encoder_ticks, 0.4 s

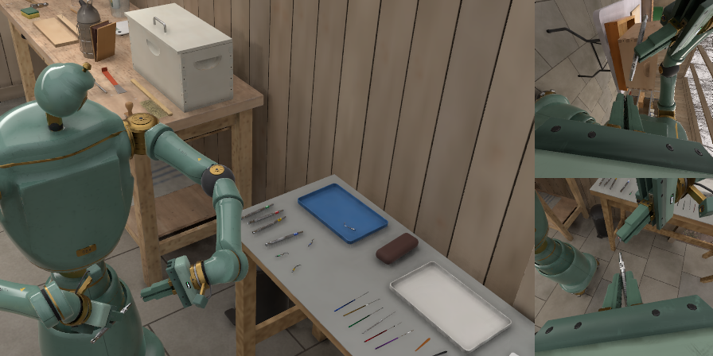R joints 90 20 -62 56 -108 115 -125, 588 -73 241, -23 64 -74, 84 50 18, 9. L joints 95 20 -97 52 -46 98 -51, 554 22 227, -41 -85 -33, -37 -18 91, 4. Torso joints 287. Camera 1563 -346 1291, -67 47 -57, 56 83 2
3075,2278,1341,2683,821,3354,625,9,3134,2278,942,2635,1526,3162,1464,4,287

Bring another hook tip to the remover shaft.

3076,2278,1341,2685,821,3353,627,0,3106,2175,944,2459,1511,3323,1345,0,287
